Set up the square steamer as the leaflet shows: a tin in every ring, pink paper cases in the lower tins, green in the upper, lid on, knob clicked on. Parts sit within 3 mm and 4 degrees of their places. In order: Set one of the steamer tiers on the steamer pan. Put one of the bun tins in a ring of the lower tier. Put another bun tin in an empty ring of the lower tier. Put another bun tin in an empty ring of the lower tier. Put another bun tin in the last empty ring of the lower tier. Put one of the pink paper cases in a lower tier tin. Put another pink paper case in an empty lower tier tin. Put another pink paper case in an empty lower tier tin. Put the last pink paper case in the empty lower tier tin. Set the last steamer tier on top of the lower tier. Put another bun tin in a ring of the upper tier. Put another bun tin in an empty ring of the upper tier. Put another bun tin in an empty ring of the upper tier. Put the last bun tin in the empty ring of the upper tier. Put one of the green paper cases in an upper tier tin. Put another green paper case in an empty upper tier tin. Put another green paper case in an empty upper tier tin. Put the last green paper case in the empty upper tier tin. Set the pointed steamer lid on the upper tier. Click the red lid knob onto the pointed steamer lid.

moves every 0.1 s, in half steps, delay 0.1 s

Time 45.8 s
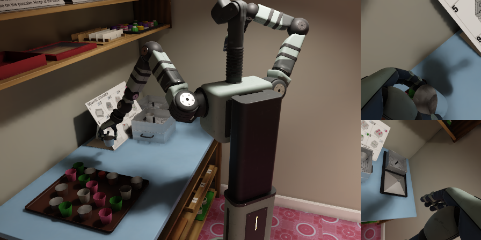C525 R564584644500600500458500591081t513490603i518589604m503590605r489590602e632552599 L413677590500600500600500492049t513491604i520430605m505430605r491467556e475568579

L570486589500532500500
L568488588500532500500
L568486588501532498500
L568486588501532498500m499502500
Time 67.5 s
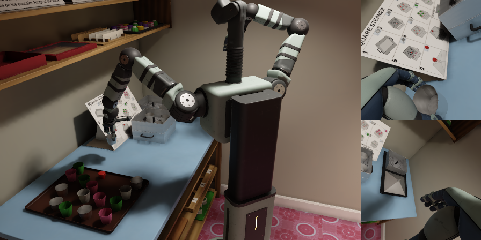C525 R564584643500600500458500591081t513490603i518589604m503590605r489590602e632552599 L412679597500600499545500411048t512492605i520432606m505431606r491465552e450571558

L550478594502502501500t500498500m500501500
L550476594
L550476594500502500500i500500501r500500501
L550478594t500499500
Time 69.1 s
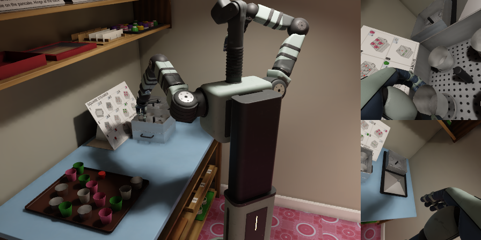C525 R564584644500600500458500591081t513490603i518589604m503590605r489590602e632552599 L443684659500600500542500409049t512493605i520432605m505431606r491466554e476586590

L501498498
hold
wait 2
L499498496
L497498495
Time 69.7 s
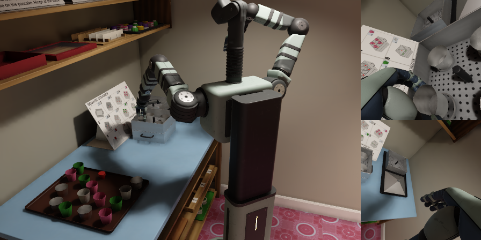C525 R564584644500600499458500591081t513490603i518589604m503590605r489590602e632552599 L443684659500600500542500409049t512493605i520432605m505431606r491466554e476586590

hold
hold
hold
L502512501
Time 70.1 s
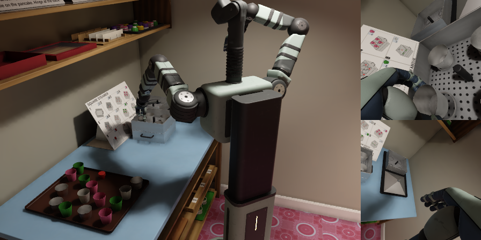C525 R564584644500600500458500591081t513490603i518589604m503590605r489590602e632552599 L442684659500600500542500409049t512493605i520432605m505431606r491466554e476586590

L501522502
L501524502
L500518500
L501512498t500499500m500501500
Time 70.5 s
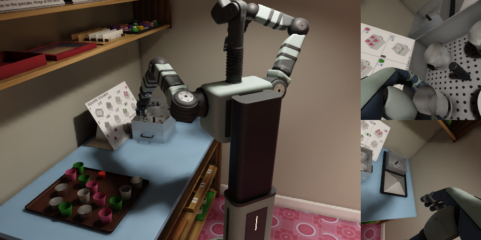C525 R564584644500600500458500591081t513490603i518589604m503590605r489590602e632552599 L443688659500600499542500409049t512493605i520432605m505431606r491466554e475589591

Lt500501500i500499500m500499500
L501500498
Lt500501500i500498500m500498500
Lt500502500
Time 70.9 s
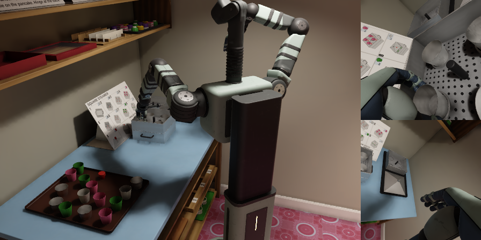C525 R564584644500600500458500591081t513490603i518589604m503590605r489590602e632552599 L443689659500600500542500409050t512494605i520431605m505430606r491466554e475591591

Lt500504500i500495500m500496500
Li500495500m500495500r500500501
Lt500501500i500496500
L501494496m500499500r500500501
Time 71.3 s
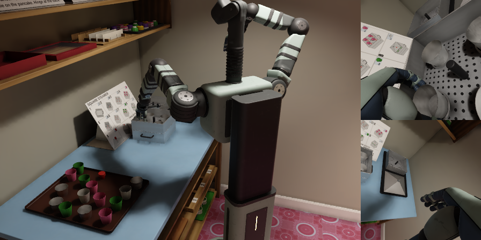C525 R564584644500600500458500591081t513490603i518589604m503590605r489590602e632552599 L442689659500600500542500409059t512497605i520426605m505425606r491466555e475591591

L501470496
L498444493
L492434469
L489444438
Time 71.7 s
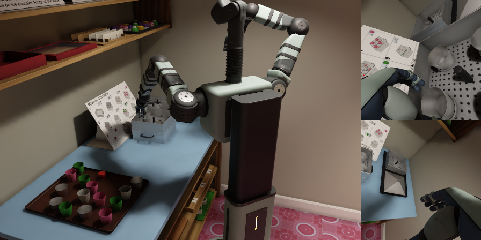C525 R564584644500600499458500591081t513490603i518589604m503590605r489590602e632552599 L442680657500600500542500409059t512496605i520425605m505425606r491466555e476583588

L482466411
L478488396
L476500389
L476504389
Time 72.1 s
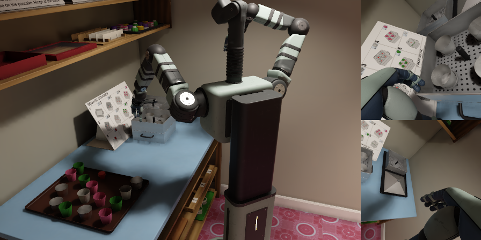C525 R564584643500600500458500591081t513490603i518589604m503590605r489590602e632552599 L439676640500600500542500409058t512496605i520425605m505425606r491466555e474573582

L476508387
L478510389
L478512389
L478512389
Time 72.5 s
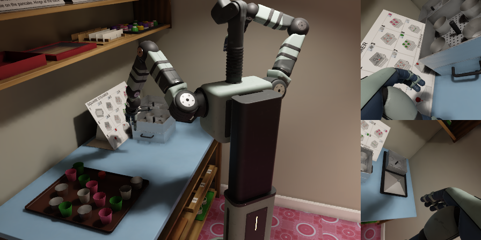C525 R564584644500600499458500591081t513490603i518589604m503590605r489590602e632552599 L434678617500600500542500409058t512496605i520425605m505425606r491466555e467568573

L478514389
L478514389
L480514390
L480512390
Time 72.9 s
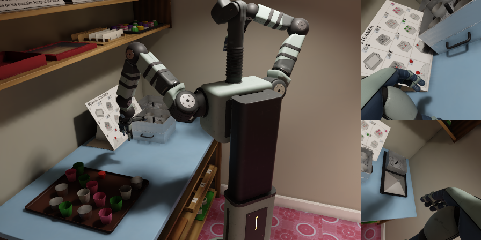C525 R564584643500600499458500591081t513490603i518589604m503590605r489590602e632552599 L429681591500600500542501409058t512496605i520425605m505425606r491466555e454567558

L480512390
L480512390498500499500
L478514388
L480514388
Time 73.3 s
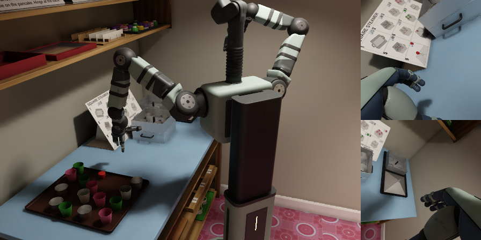C525 R564584643500600500458500591081t513490603i518589604m503590605r489590602e632552599 L425684568500600500542500409058t512496605i520425605m505425606r491466555e444570542

L479512392
L480512390
L480512390
L480514390
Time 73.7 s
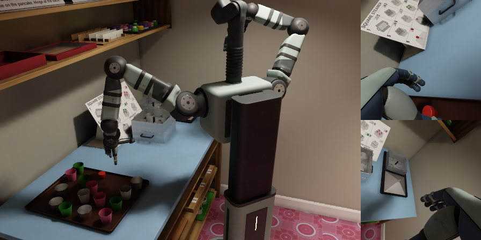C525 R564584643500600500458500591081t513490603i518589604m503590605r489590602e632552599 L420686545500600500542500409058t512496605i520425605m505425606r491466555e439575529

L480512390
L480512390
L481512393
L481512394
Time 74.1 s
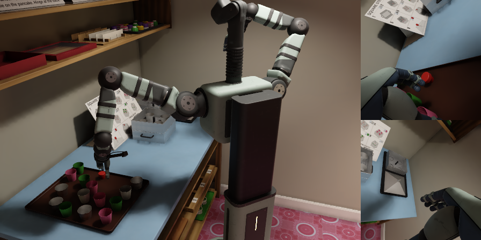C525 R564584643500600500458500591081t513490603i518589604m503590605r489590602e632552599 L416689526500600500541500409058t512496605i520425605m505425606r491466555e436581520

L482514403
L487514421
L492518448
L497518476
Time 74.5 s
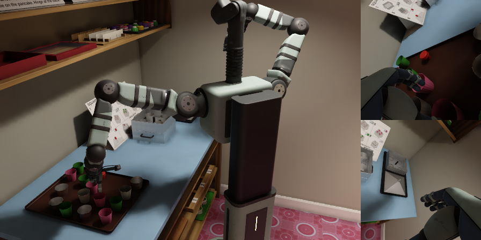C525 R564584643500600500458500591081t513490603i518589604m503590605r489590602e632552599 L413693506500600500541500409058t512496605i520425605m505425606r491466555e434591508

L500512494
hold
hold
hold
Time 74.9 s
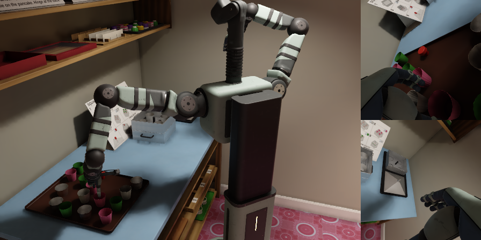C525 R564584644500600500458500591081t513490603i518589604m503590605r489590602e632552600 L412695505500600500541500409058t512496605i520425605m505425606r491466555e434593507

hold
hold
L504498499
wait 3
L505506497
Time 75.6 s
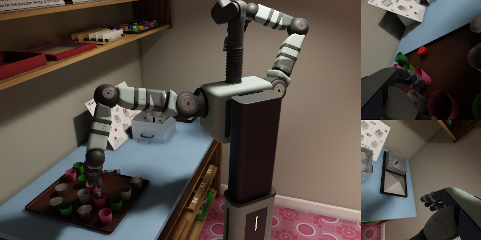C525 R564584643500600500458500591081t513490603i518589604m503590605r489590602e632552599 L413694505500600500542500409058t512496605i520425605m505425606r491466555e434593507

L507512496
L510510495
L508506494
L507514496
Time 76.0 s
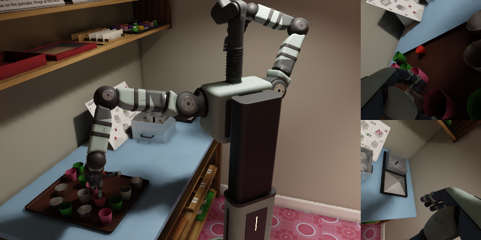C525 R564584643500600500458500591081t513490603i518589604m503590605r489590602e632552599 L414697504500600500542500409058t512496605i520425605m505425606r491466555e434595506

L505524497t500499500i500503500m500502499
L502524499t500496500i500506500m500505499
L501516498m500505500
Lt500496500i500505500m500505500
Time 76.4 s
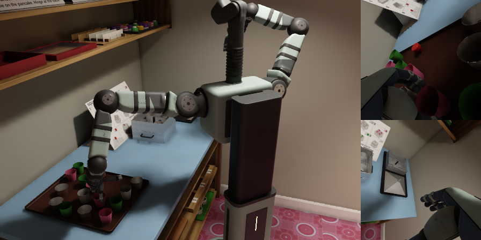C525 R564584643500600500458500591081t513490603i518589604m503590605r489590602e632552600 L414701504500600500542500409051t512494605i520430605m505430605r491466555e434598504

Lt500496500
Lt500496500
Li500502500m500502500
Lt501492499i499505500m500505499r500500498
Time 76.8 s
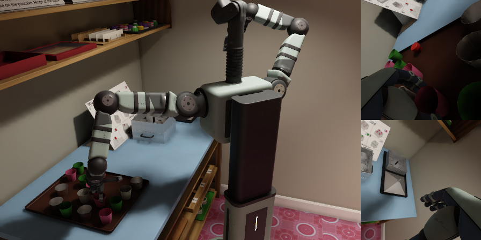C525 R564584643500600500458500591081t513490603i518589604m503590605r489590602e632552599 L414702504500600500542500409045t512490605i520433605m505432605r491466555e434598504

L502494499t501488499i499507500m500507499
L502476499m500506499r500500497
L504454501t500491499
L506428514t500494499i500504499m500504499r500500498
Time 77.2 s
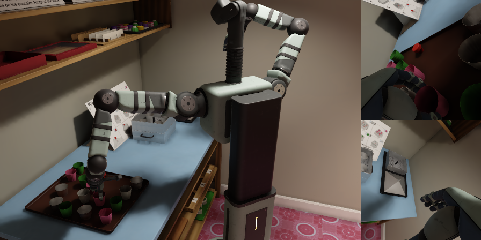C525 R563584643500600500458500591081t513490603i518589604m503590605r489590602e632552600 L414699504500600500542500409042t513489605i520435606m505434605r491466552e434597505

L510416530t500496500i500503500m500503500r500500498
L516434561t500497500i500502500m500502500r500499498
L521460587t500497500i500501500r500499499e514440558
L524478603t500497500m500501500r500500501e516448559
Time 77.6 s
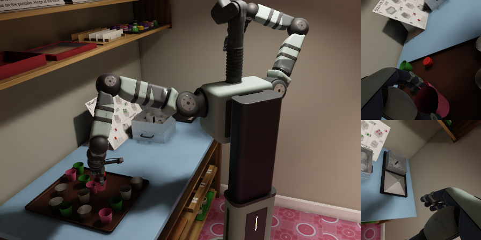C525 R564584643500600500458500591081t513490603i518589604m503590605r489590602e632552600 L416685513500600500542500409043t512490605i520435606m505434605r491466550e435585515

L525484607t500498500r500500502e520454562
L527484608i500501500
L526484605r500500502
L526482605t500498500
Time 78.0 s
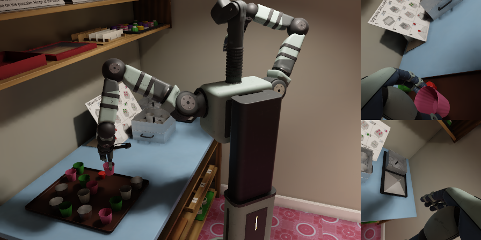C525 R564584643500600500458500591081t513490603i518589604m503590605r489590602e632552599 L421681539500600500542500409044t512491605i520435606m505434605r491465552e440573531

L526484605
L525484607r500500501
L524484605
L524482605
